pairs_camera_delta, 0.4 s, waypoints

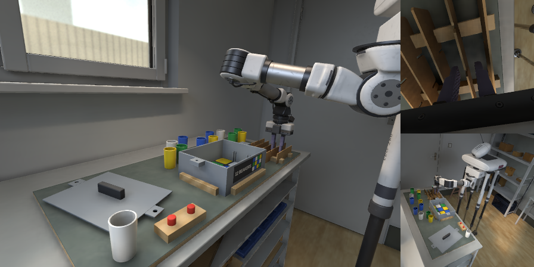R 357 68 922, -4 97 23, 75 18 -64, 26. Base. Camera 315, 4 -97 -22

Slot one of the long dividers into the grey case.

position x=-1 y=+21 z=+5 rotation rx=+0.0 ry=+0.0 rz=-0.1 grip=-26 | base forward=+0 left=+0 turn_left=+0.0
